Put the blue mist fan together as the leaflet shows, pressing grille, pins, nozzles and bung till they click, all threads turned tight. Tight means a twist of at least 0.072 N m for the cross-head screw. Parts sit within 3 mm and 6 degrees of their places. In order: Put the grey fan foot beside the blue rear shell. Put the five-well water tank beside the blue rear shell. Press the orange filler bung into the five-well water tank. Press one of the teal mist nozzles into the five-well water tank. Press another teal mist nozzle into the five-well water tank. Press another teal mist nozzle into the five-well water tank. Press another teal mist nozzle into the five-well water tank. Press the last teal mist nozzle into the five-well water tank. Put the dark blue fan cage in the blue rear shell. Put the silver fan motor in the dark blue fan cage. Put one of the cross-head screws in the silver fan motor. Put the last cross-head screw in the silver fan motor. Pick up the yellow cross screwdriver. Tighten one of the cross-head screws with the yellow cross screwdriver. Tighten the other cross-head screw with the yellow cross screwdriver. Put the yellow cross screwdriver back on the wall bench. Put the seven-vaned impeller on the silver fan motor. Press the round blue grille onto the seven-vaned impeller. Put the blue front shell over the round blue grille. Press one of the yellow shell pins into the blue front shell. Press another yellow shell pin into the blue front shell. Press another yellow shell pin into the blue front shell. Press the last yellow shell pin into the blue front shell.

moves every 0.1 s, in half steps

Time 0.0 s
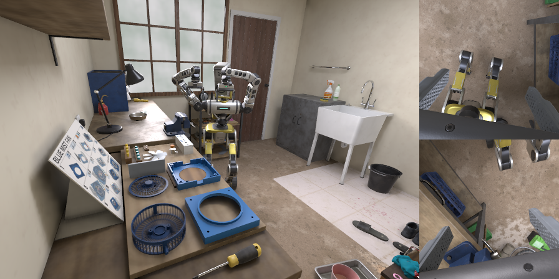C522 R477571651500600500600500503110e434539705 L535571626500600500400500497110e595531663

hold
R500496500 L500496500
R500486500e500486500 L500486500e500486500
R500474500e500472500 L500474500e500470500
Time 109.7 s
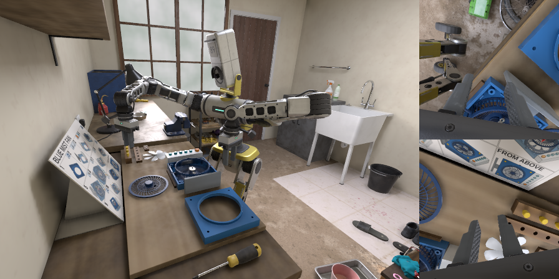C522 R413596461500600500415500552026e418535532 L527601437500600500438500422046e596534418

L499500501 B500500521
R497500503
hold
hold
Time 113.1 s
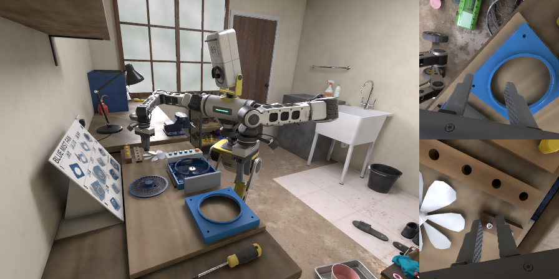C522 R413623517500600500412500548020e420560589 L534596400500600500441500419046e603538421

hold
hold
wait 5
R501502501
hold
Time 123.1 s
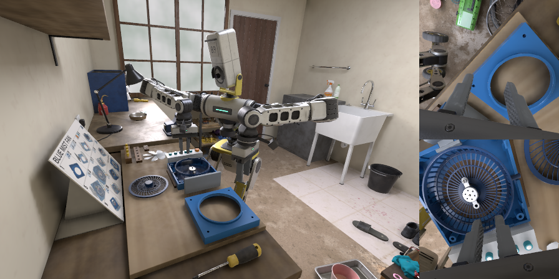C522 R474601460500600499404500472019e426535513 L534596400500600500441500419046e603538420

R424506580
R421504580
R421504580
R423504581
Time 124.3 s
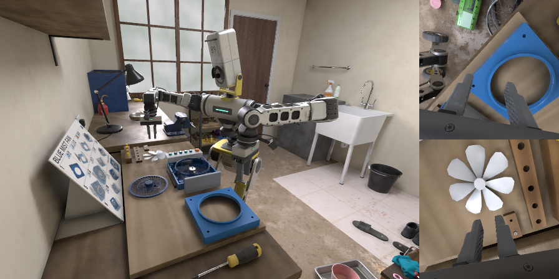C522 R423604512500600499404500472019e418556584 L534596400500600500441500419046e603538421

R428508572
R437514562
R459532541
R479548521
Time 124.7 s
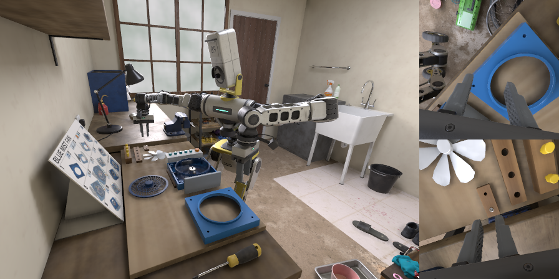C522 R411608525500600500404500472019e425562595 L534596400500600500441500419046e603538421

R491550508
R496542502
R500524500
hold
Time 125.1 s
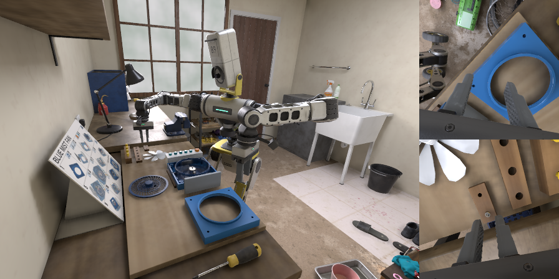C522 R409616526500600500404500472019e426563596 L534596400500600500441500419046e603538420

hold
hold
R501514499
R503528497
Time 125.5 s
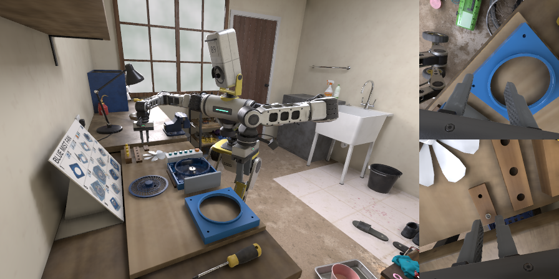C522 R410619526500600500404500472019e426563596 L534596400500600500441500419046e603538421

R503530497
R501524499
R500514500
hold
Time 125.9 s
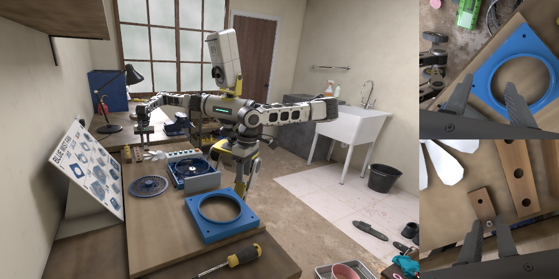C522 R410623526500600500404500472019e425563596 L534596400500600500441500419046e603538421

R500500500
R500500500500500500481
hold
hold
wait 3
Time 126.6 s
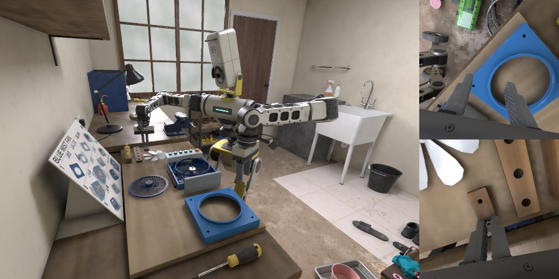C522 R410623526500600500404500472008e425563596 L534596400500600500441500419046e603538420

R500482500e504508501
R500462500
R503436497
R507422495
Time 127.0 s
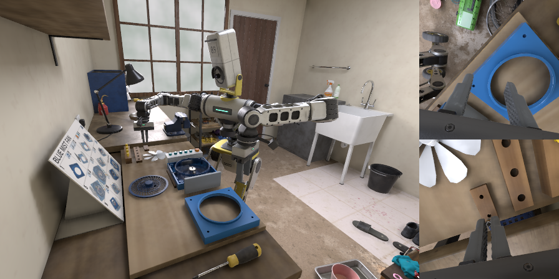C522 R410615526500600500404500472008e425563596 L534596400500600500441500419046e603538421

R516430485500498500500
R530450473500496500500
R550472453501494499500
R567488436501492499500
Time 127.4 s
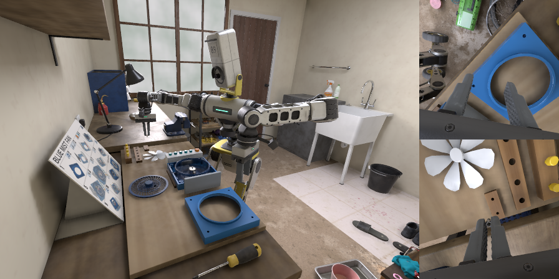C522 R417603520500600500405500470008e422560591 L534596400500600500441500419046e603538421

R576496429500492500500e465456431
R579500426499492499500e467450423
R579500426499492499500
R579500426499492499500
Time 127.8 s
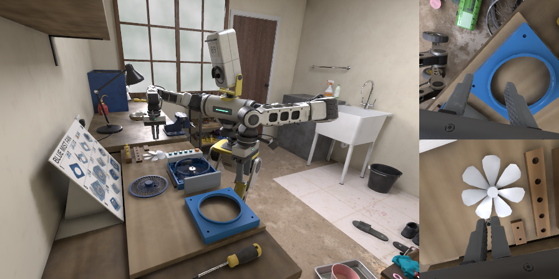C522 R431603506500600501407500464008e414549573 L534596400500600500441500419046e603538421

R579500426499492499500
R579502426499492499500
R579500426499492499500e503460385
R579500426499492499500
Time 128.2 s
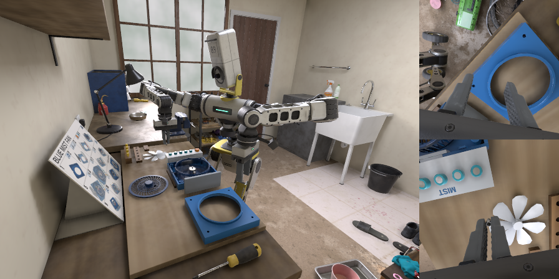C522 R451603488500600501409500458008e413540549 L534596400500600500441500419046e603538421

R578500424499492499500
R579500423499492499500
R578500424500492500500
R578500427500492500500e548486398
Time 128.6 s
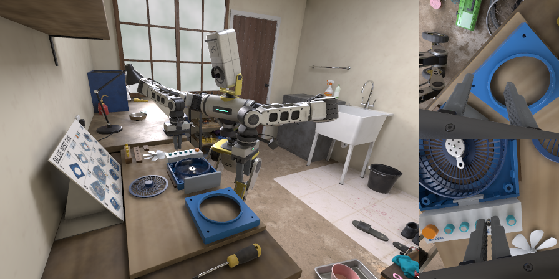C522 R468603472500600501412500453008e419536523 L534596400500600500441500419046e603538420

R572502433497492500500e551486412
R563508441497494500500
R541524459499496499500
R521540479
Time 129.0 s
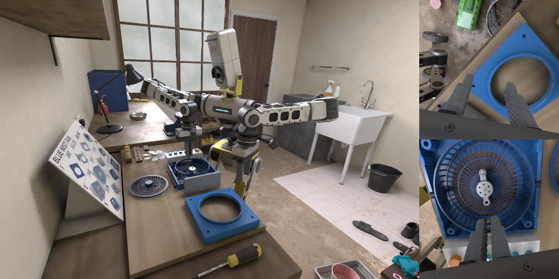C522 R482605460500600500414500448008e429536507 L534596400500600500441500419046e603537421

R507544493
R501538499
R500522500
R500508500
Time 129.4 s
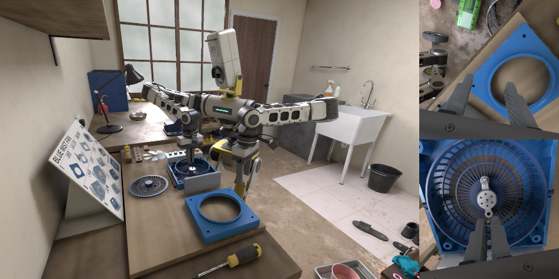C522 R483613459500600500414500448008e430540504 L534596400500600500441500419046e603538420

hold
hold
hold
R499504501
R500510500
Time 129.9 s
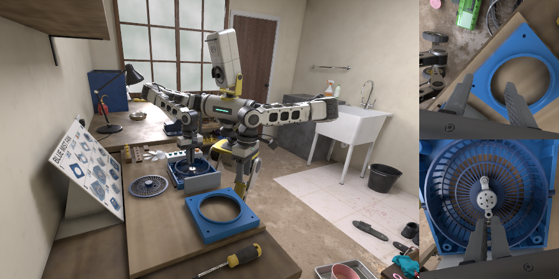C522 R483614459500600500414500448008e430540504 L534596400500600500441500419046e603538420

R500512500
R500512500
R500512500
R500512500
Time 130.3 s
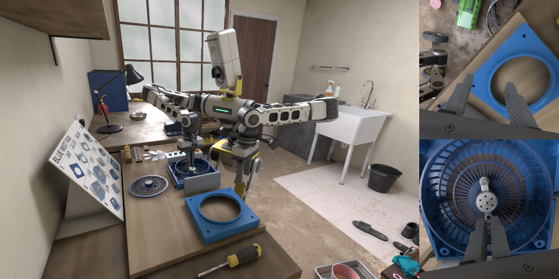C522 R483616459500600500414500448008e430541504 L534596400500600500441500419046e603538420

R500510500
R500510500
R500512500
R500512500
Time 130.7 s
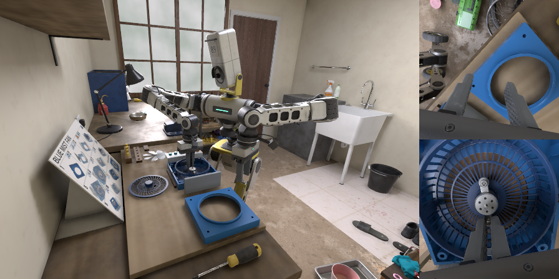C522 R483619459500600500414500448008e430543503 L534596400500600500441500419046e603538420

R500508500
hold
hold
R500502500500500500511
hold
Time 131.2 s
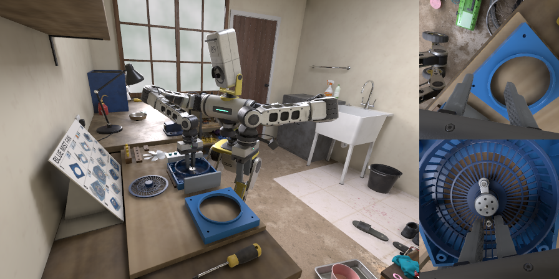C522 R483619459500600500414500448019e430543503 L534596400500600500441500419046e603538420

R500500500
hold
hold
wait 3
L498506485500492503500
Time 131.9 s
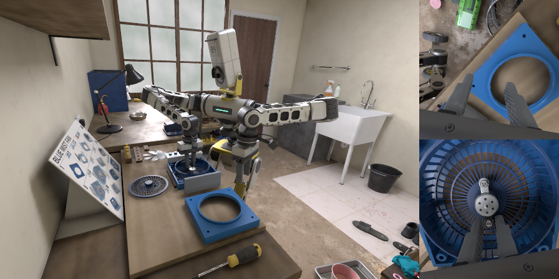C522 R483619459500600500414500448019e430543503 L534596400500600500441500419046e603538420

L496512465500480503503
L494520444502466504500
L491526425501456508503
L490530411501450508500
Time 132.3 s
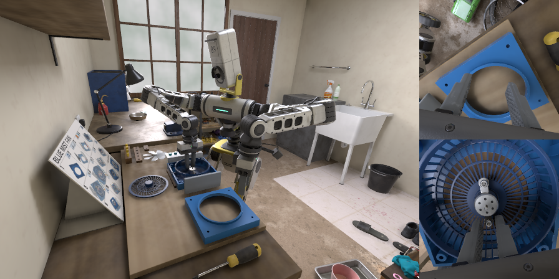C522 R483619459500600500414500448019e429543503 L532601386495600500466498406050e600539419

L490532406501446508500
L489532404501444511500
L490532403501444511505
L488532402499444510500e444516485
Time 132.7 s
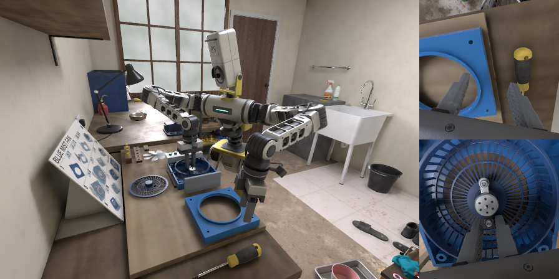C522 R483619459500600500414500448019e429543503 L530608365488599498507499400055e591544415

L487530406499446510500
L489526418499452507500
L493524435499462507500
L496524462499478504500
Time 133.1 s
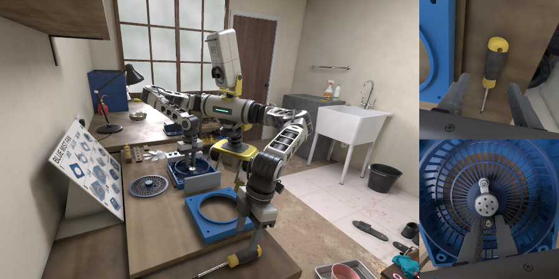C522 R483619459500600500414500448019e430543503 L529614349484599494538500408055e578549412

L498522485499492501500
L498512496
hold
L500500500
hold
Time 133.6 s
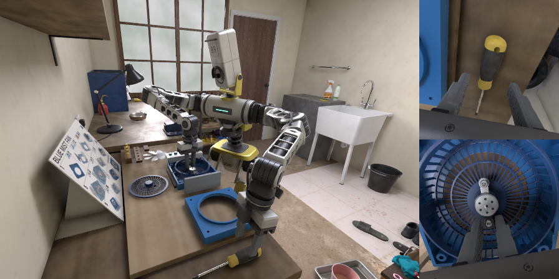C522 R483619459500600500414500448019e430543503 L529616348484599493540500408055e576551412

L500502500500500500496
L496514499
L491528498500500500495
L487538497
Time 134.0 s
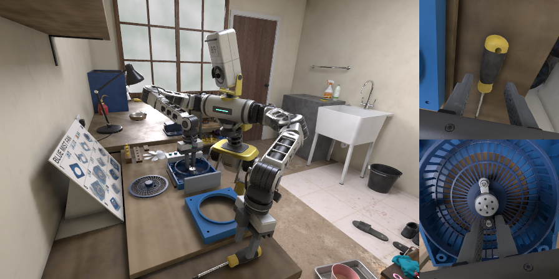C522 R483619459500600500414500448019e430543503 L527620348484599493540500408046e575553411

L487540497
L491534498
L493528499
L496526499
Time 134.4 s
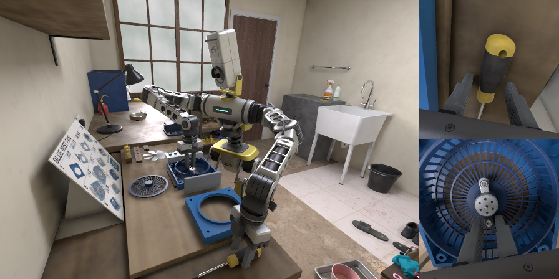C522 R483619459500600500414500448019e430543503 L526626347484599493540500408046e571558411

L497522497
L499514499500498500500
hold
L500500500
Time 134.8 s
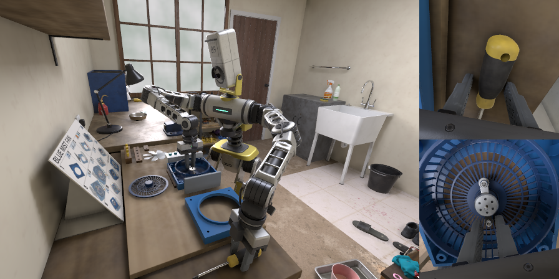C522 R483619459500600500414500448019e430543503 L525630347484599493540500409046e570560411

L500500500500500500464
L500500500
hold
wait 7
R500482500 L500482500
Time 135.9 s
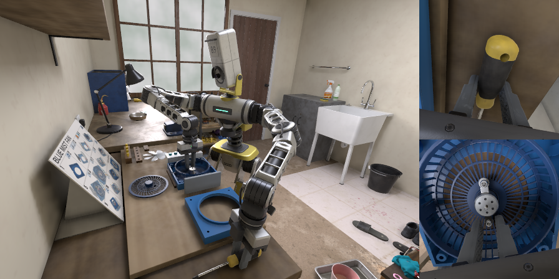C522 R483619459500600500414500448019e430543503 L525630347484599493540500409031e570560411

R500460500500502500500 L500460500
R499442501503510497500 L500432500
R495434503507522493505 L501412501
R488442505512540487500 L498404506501498501500
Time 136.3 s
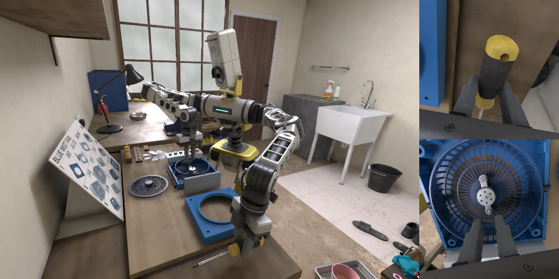C522 R482608459503600502410504456021e429538506 L525616347484598493540500409031e572553411

R486454507517556483506e485486526 L494408513503494500500
R483460507519562482500 L486426531507484498500
R485460505517564481504 L476446551513472498500
R485460505517564481500 L466464574518460497500
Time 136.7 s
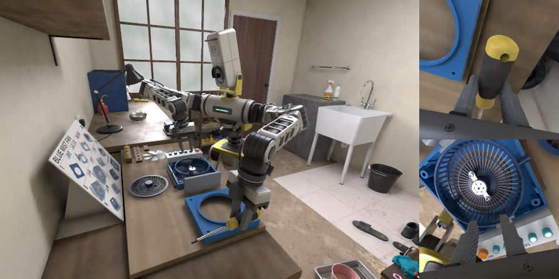C522 R479598461520598510402520500031e425537512 L522600354486599496551504414031e574544413

R483460504519562479504 L457474590523452499500e512464511
R485460502519562479500 L455480599524448497500
R485458502517562481503 L455480599525446498500
R486458501517562481500 L452478599525446498500
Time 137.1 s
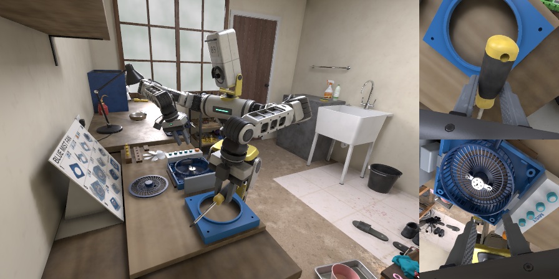C522 R475589461539592509417530548038e421536520 L513595374486599508579516441031e576537415

R484460500519564482504e485492541 L454478598525446498500
R482460500520564480500e488486543 L451478598524446497500
R482458500517562481504 L451478598524446497500
R482458500517562481500 L451478598524446497500
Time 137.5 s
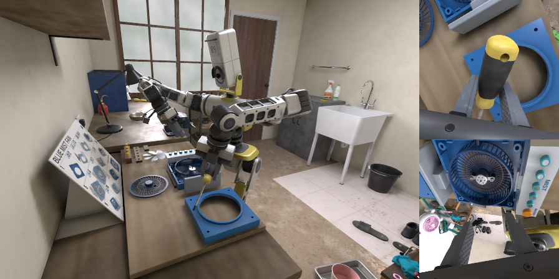C522 R472580461554584499454531583046e418534530 L502590395483597519596521480031e576532417

R483458498517562481504 L452478596525446498500e495472512
R481460497519562479500 L452478596525448498500
R480460498519562479503 L452478596524448497500
R479460497517564481500 L451478595524446497500
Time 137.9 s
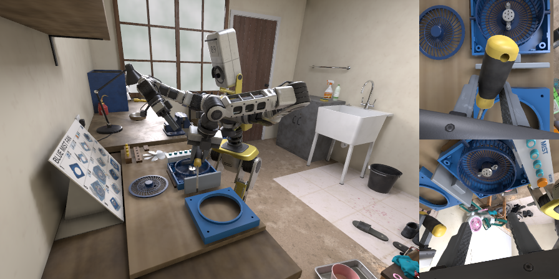C522 R468572461561577484496523597053e416533540 L493586414476593527597520517031e574526419

R479458497519562482504 L451478595524446497500
R479460497519560482500 L451478595525446498500
R479464497516556482500 L450478592524448500500
R483474498512542487500 L453478589523450499500e475458531
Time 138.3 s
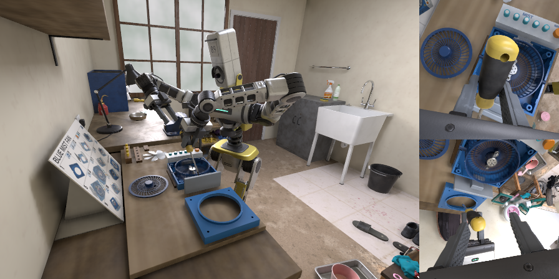C522 R463563460560572463547505588057e416531550 L480581437464588532579510561031e571519423

R490484499508528491500 L457480582521454497500
R496492499504514496500 L468484560515464498500
L480490538511476499500
L490496518
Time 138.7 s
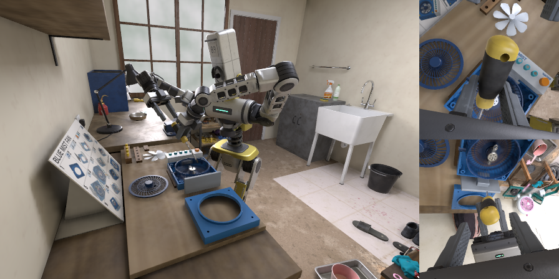C522 R461560460557571458559500581057e416530553 L473578451456584531559501581031e566512430

hold
L500498500500500500500
hold
R500502500500500500491
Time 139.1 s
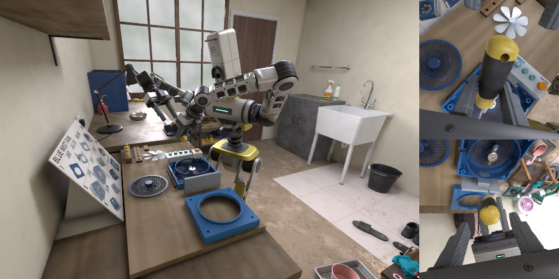C522 R461560460557571458559500581057e416530553 L473578452456584532558500581031e566511430

R508508497500500503500
R516518491502502504500
R525526484
R526530483
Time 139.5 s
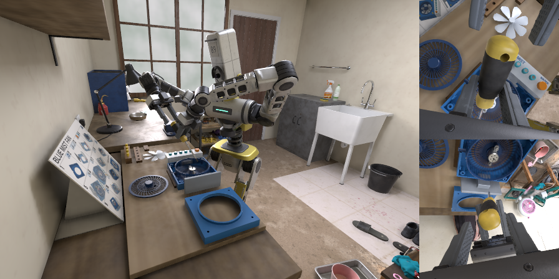C522 R465564458556572459559501581048e417529550 L473578452456584532558500581031e566511430

R524532482e504492477
R524532482
R522528485
R516522488
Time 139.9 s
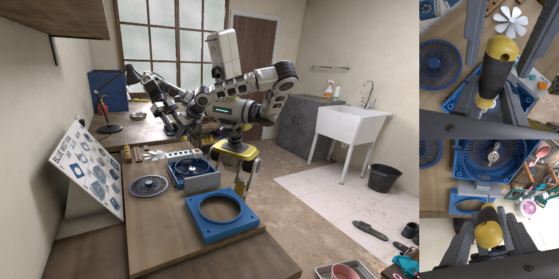C522 R470571454556572459559501581048e417528546 L473578452456584532558500581031e566511430

R509512492
R503504497
hold
R499500501500500500460
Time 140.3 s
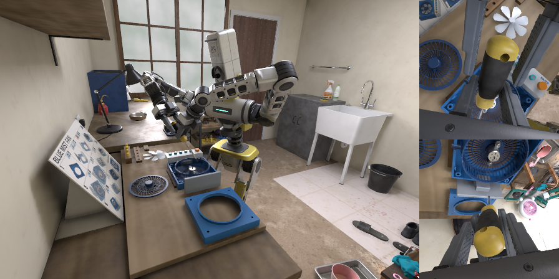C522 R471572453556572459559501581048e417528544 L473578452456584532558500581031e566511430

R500500500500500500460
R500500500500500500464
hold
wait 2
L500500500500500500525
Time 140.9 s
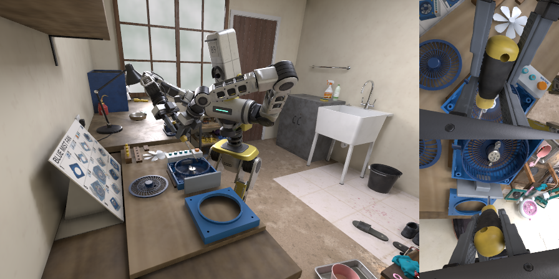C522 R471572453556572458559501581032e417528544 L473578452456584532559500581031e566511430

hold
hold
hold
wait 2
L503492497
